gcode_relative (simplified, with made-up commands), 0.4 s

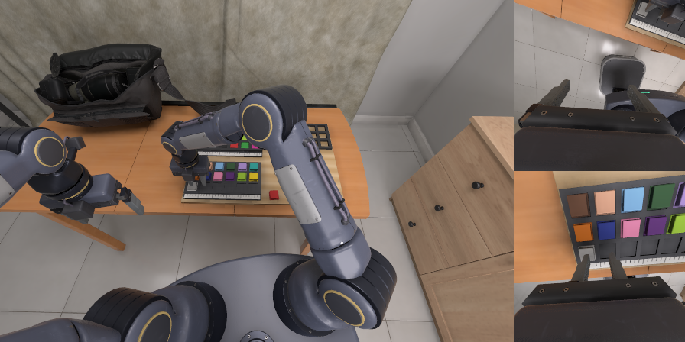R 462 126 60, 0 0 -100, -19 -98 0, 35. L 288 279 252, 0 0 -100, 0 -100 0, 110. Base. Camera 42 -10 717, 54 -10 -83, -17 -99 0

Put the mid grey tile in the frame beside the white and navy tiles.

T1 G91 G1 X-23.7 Y-95.0 Z3.8 A0.1 B-0.1 C-0.9 S39.9
T2 G91 G1 X0.0 Y-0.3 Z0.1
